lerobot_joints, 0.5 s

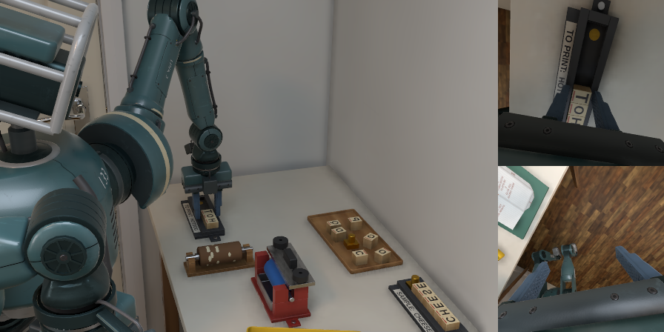R joints 151 58 -127 99 -59 103 -145, 396 -332 331, 0 0 -100, 0 -100 0, 110. L joints 8 138 -96 124 137 -11 79, 21 560 32, -6 9 -99, 76 65 1, 38. Torso joints 338. Base. Camera 744 -711 830, -39 82 -42, 90 43 0
{"right_j1.pos": 150.9, "right_j2.pos": 57.9, "right_j3.pos": -127.0, "right_j4.pos": 99.3, "right_j5.pos": -58.6, "right_j6.pos": 102.7, "right_j7.pos": -145.2, "right_grip.pos": 100, "left_j1.pos": 8.0, "left_j2.pos": 137.6, "left_j3.pos": -95.6, "left_j4.pos": 124.1, "left_j5.pos": 136.9, "left_j6.pos": -10.5, "left_j7.pos": 78.9, "left_grip.pos": 35, "t1.pos": 337.7, "forward.pos": 0.0, "left.pos": 0.0, "turn_left.pos": 0.0}

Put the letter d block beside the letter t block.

{"right_j1.pos": 150.9, "right_j2.pos": 57.8, "right_j3.pos": -127.0, "right_j4.pos": 99.2, "right_j5.pos": -58.6, "right_j6.pos": 102.7, "right_j7.pos": -145.2, "right_grip.pos": 100, "left_j1.pos": 7.8, "left_j2.pos": 142.5, "left_j3.pos": -87.8, "left_j4.pos": 123.4, "left_j5.pos": 139.5, "left_j6.pos": -19.3, "left_j7.pos": 81.5, "left_grip.pos": 35, "t1.pos": 337.6, "forward.pos": -0.1, "left.pos": -0.1, "turn_left.pos": 0.0}
